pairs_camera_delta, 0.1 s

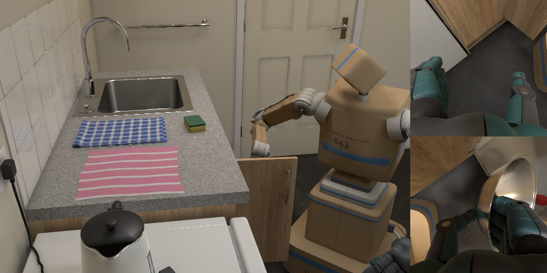R 177 285 1985, -29 85 44, -83 -45 32, 5, tips 0 -14 180, 43 17 183, 14 17 183, -14 17 183, -43 18 183. L 545 450 1310, -65 59 49, 47 -20 86, 156, tips 0 97 180, 43 -93 183, 14 -93 183, -14 -93 183, -43 -93 183. Camera 1550, -1 -90 -43

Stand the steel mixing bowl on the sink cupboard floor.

R: position x=-16 y=+7 z=+2 rotation rx=+0.1 ry=-2.5 rz=+0.3 grip=-5 thumb thumb_x=+0 thumb_y=+15 thumb_z=-5 index index_x=+0 index_y=-13 index_z=-6 middle middle_x=+0 middle_y=-9 middle_z=-3 ring ring_x=+0 ring_y=-9 ring_z=-3 little little_x=+0 little_y=-13 little_z=-6 | L: position x=+0 y=+0 z=+0
